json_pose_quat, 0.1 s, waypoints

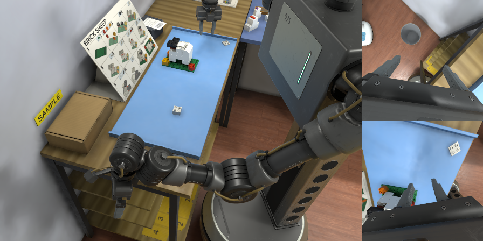R 178 -636 121, 0 0 -100, -100 6 0, 46. L 642 162 112, 25 1 -97, 1 -100 0, 110. Base. Camera 562 614 927, -14 -65 -75, -98 18 3
{"right": {"position": [0.178, -0.636, 0.121], "rotation": [0.001, 0.686, -0.727, 0.001], "gripper": 0.046}, "left": {"position": [0.642, 0.162, 0.112], "rotation": [0.003, -0.992, -0.002, -0.124], "gripper": 0.110}, "base": [0.000, 0.000, 0.000]}

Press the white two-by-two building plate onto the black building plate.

{"right": {"position": [0.125, -0.657, 0.105], "rotation": [0.001, 0.737, -0.676, 0.000]}, "left": {"position": [0.643, 0.162, 0.112], "rotation": [0.001, -0.992, -0.003, -0.123]}}
